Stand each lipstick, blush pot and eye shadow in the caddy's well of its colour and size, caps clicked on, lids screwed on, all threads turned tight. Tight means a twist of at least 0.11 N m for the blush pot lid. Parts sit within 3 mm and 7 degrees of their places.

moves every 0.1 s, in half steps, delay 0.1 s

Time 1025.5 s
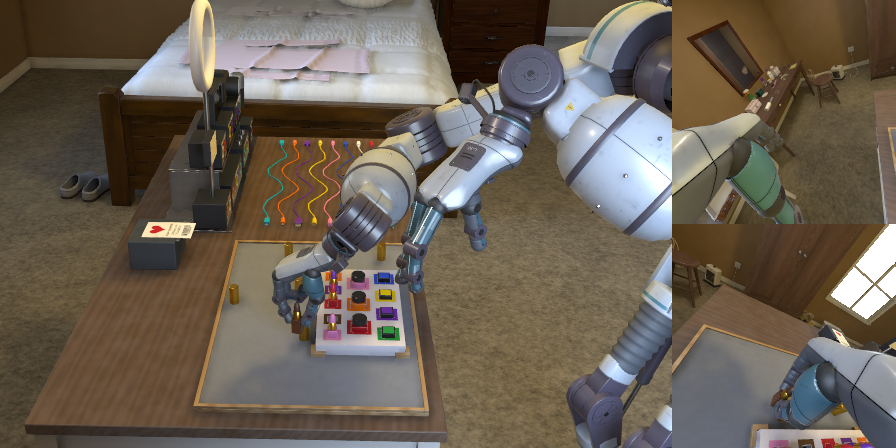C527 R489717576499600500407499537002t521543653i524576655m509554587e551663674 L541631482500600500575500567119t522514652i530370654m506370654e650628448

R555484556500470500500e518484595
R551496553500472500500m500500496e523486591
R544506548500476500500e523490578
R535512537500480500500m500500497
R524526524500486500500m500501498
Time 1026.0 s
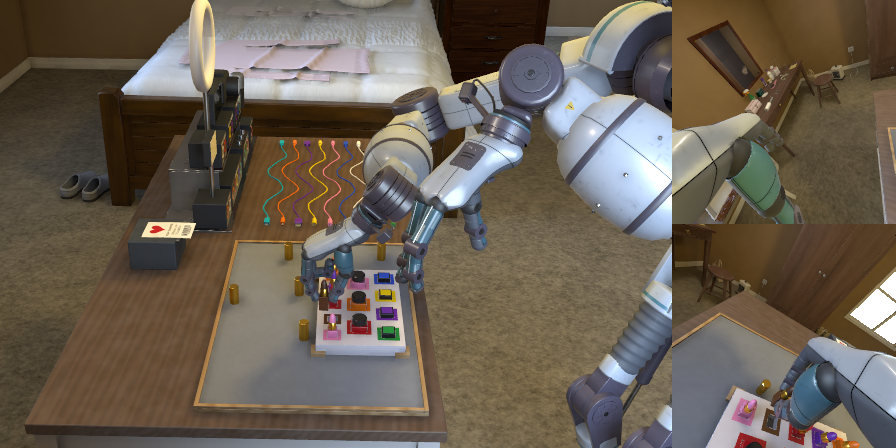C527 R502714590498600500401498514002t521543653i524577655m509554581e556659697 L541631482500600500575500567119t522514652i530370654m506370654e650628448

R516536515501492497500
R506532508501496497500
R501522502m500502499
R500510500
R500504500
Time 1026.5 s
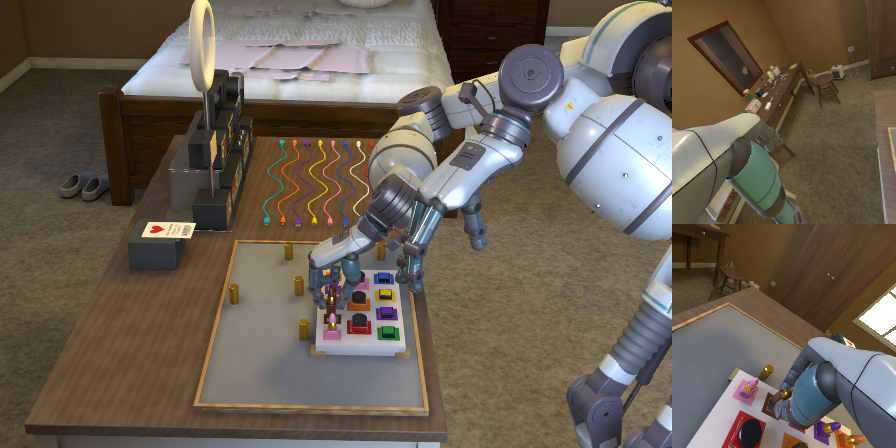C527 R505721592498600501400498508003t521543653i524577655m509556579e559661703 L541631482500600500575500567119t522514652i530370654m506370654e650628448

R500502500
hold
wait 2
R501502502
R504504500499500503500
R506508499
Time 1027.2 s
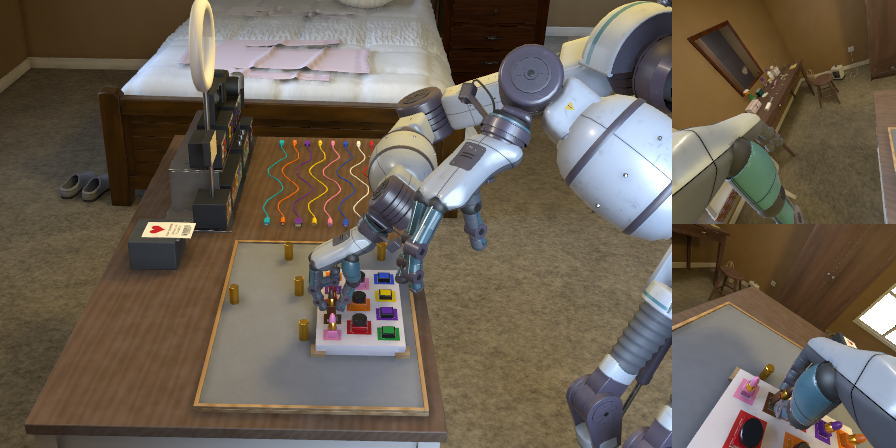C527 R505721592498600501400498508003t521543653i524577655m509556579e559661703 L541631482500600500575500567119t522514652i530370654m506370654e649628448

R504510498
R500510500
R500510500
R500510500
R500510500
